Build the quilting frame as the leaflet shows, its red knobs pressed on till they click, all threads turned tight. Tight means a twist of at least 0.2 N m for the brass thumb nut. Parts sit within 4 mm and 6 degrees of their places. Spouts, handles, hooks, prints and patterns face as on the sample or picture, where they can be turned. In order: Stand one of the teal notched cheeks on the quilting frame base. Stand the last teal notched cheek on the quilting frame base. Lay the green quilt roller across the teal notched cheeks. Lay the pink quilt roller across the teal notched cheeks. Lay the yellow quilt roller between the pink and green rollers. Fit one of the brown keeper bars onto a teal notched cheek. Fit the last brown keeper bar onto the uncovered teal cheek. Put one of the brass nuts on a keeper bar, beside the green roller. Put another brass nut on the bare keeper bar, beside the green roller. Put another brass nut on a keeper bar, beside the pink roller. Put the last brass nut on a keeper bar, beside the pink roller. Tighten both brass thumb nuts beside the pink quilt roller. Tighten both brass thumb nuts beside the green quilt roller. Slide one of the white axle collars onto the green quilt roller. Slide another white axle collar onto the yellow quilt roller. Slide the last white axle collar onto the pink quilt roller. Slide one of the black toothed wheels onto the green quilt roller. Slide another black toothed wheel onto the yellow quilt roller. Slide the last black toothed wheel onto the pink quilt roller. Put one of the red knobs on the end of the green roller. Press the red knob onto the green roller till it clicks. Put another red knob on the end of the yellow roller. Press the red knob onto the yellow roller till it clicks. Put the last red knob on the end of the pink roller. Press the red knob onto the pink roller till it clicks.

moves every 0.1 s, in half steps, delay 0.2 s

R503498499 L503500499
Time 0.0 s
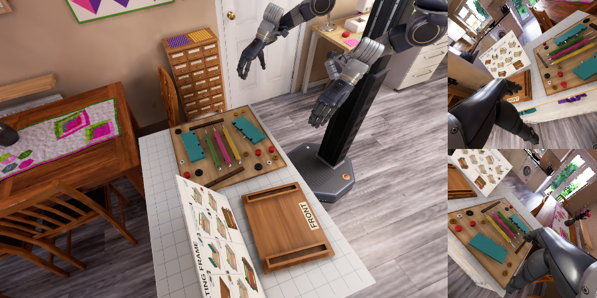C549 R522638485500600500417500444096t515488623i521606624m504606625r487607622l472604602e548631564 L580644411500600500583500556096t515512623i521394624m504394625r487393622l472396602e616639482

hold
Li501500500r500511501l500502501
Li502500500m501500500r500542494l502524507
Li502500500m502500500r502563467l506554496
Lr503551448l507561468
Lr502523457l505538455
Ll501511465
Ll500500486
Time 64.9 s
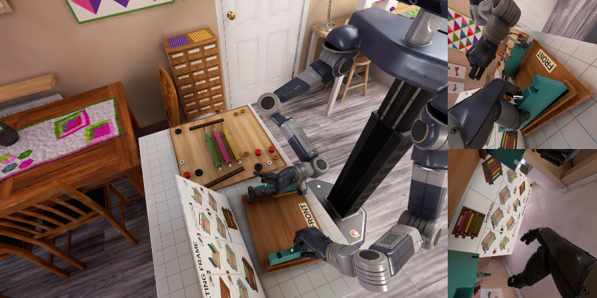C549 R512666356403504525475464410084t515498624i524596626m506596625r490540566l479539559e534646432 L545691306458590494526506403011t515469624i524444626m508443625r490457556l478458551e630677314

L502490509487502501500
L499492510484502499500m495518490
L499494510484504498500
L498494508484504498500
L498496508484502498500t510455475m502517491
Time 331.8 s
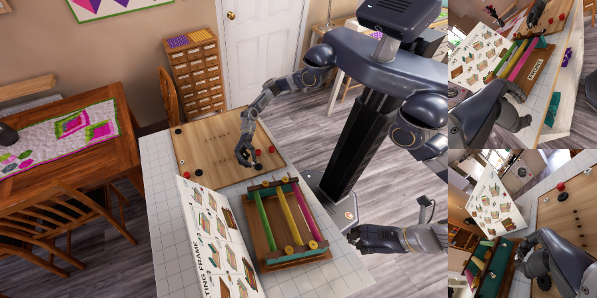C549 R512690394544521413412531463011t516533624i524557626m506559625r490543556l478542551e551683516 L592686308500600500594500465032t515477624i524430625m506430625r490460566l479461559e680666322

R493500483493524474500
R494500479493524474500
R495500473492524476500
R500500460494520481500
R504502451495514487500
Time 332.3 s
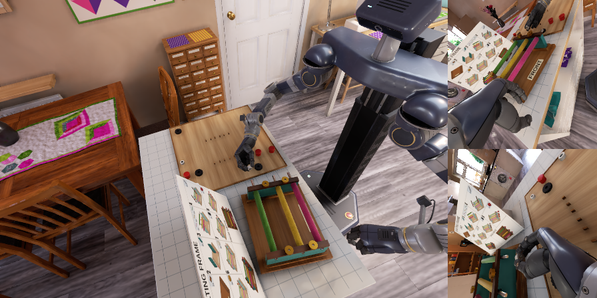C549 R509690388524504403417552481010t516533624i523557626m505558625r490543556l478542551e555691510 L592686308500600500594500465032t515477624i524430625m506430625r490460566l479461559e680666322

R505502458
R507500472499502497500e492510471
R503498488t502520493m501490495
hold
hold
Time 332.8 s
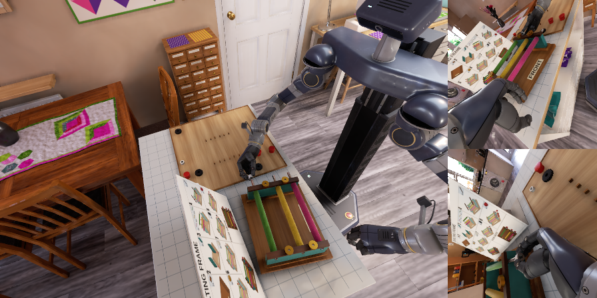C549 R509690378518500402419557485010t516533624i523557626m505558625r490543556l478542551e555698500 L592686308500600500594500465032t515477624i524430625m506430625r490460566l479461559e680666322

hold
R504500500500504500500
R507500499498506499500
R507498495
R505498489500502500500
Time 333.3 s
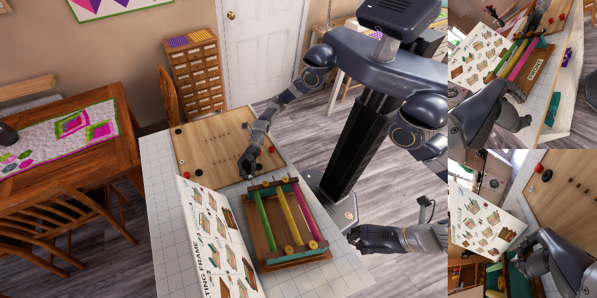C549 R510690378516500401419557487011t516532624i523557626m507559625r490543556l478542551e557700498 L592686308500600500594500465032t515477624i524430625m506430625r490460566l479461559e680666322

R503500484
R504500482
R507498477
R508498470t501520493
R507500472
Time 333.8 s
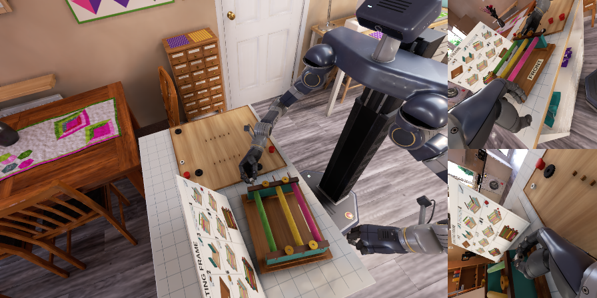C549 R510690374515500401419557488011t516532624i523557626m507559625r490543556l478542551e557701494 L592686308500600500594500465032t515477624i524430625m506430625r490460566l479461559e680666322

R505500480
R504498491
hold
hold
Rt501515495i499492497m499492496
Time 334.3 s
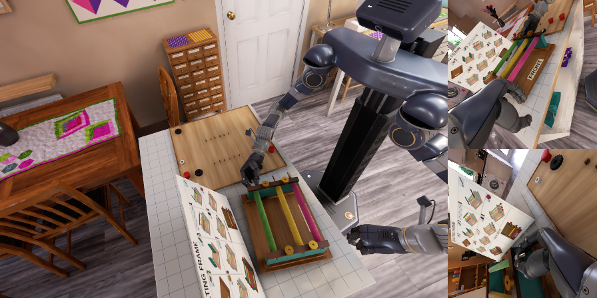C549 R512690368515500401419557488011t516532624i523557626m507559625r490543556l478542551e556702488 L592686308500600500594500465032t515477624i524430625m506430625r490460566l479461559e680666322

Rt500505499i500497499m500497499
Rt500499500i500501500m500501500
Rt500498500i499502500m500502500
Rt500497500i499503500m500503500
Rt500496500i499504500m500504500
Rt500496500i500509500m500506500r500498504l500498503
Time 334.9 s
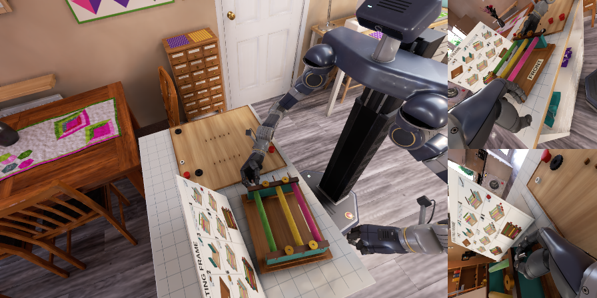C549 R512690368515500401419557488015t516530624i524559626m507561625r490543556l478542551e556702488 L592686308500600500594500465032t515477624i524430625m506430625r490460566l479461559e680666322

Rt500499500i500506500m499504500r500499503l501497505
Rr500498507l500499503
Rr500499504l501498503
Rr500500504l501498503
Rr500500502
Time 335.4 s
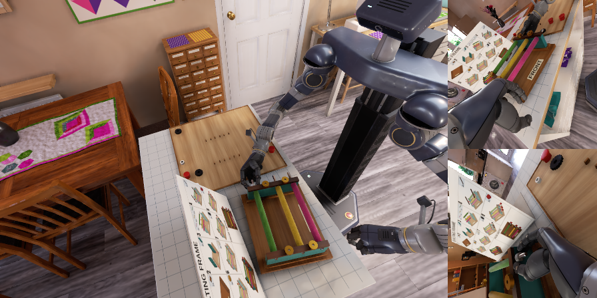C549 R512690368515500401419557488025t516527624i523567626m506567625r490541561l478540555e556702488 L592686308500600500594500465032t515477624i524430625m506430625r490460566l479461559e680666322

Rr500500502l500500502
Rr500500502
Rr500500502l500501501
Rr500499501l500501501
R498500513
R497500525
R495498538e509494531
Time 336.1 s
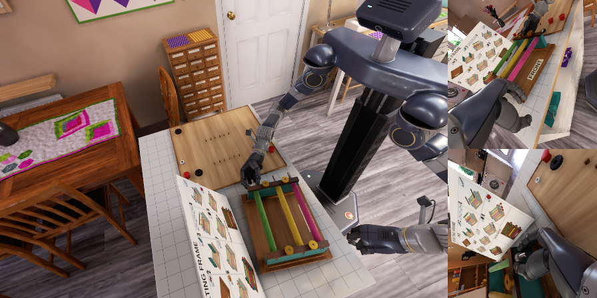C549 R512690368515500401419557488025t516527624i523567626m506567625r490541566l478539559e556702489 L592686308500600500594500465032t515477624i524430625m506430625r490460566l479461559e680666322

R494496548t499497501i500503500m500503500e509488542
R493492561505498504500e501480554
R494486568512496508500t500497500e491468560
R494480559522492510500
R492474545529488514500
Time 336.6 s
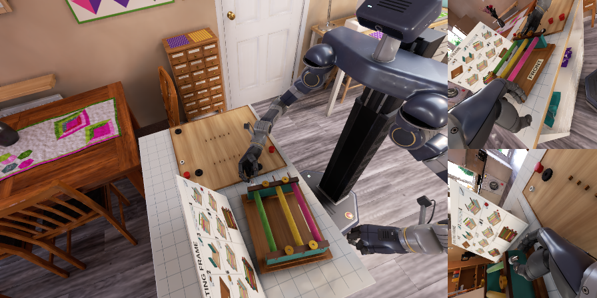C549 R510689381515503401418556489030t515524625i523569626m506569625r490540566l478539559e558698501 L592686308500600500594501465032t515477624i524430625m506430625r490460566l479461559e680666322

R487474531531488515500
R482476523532488516500
R477478515532488516500
R472480513532490518500e434426503
R469482509530490517500
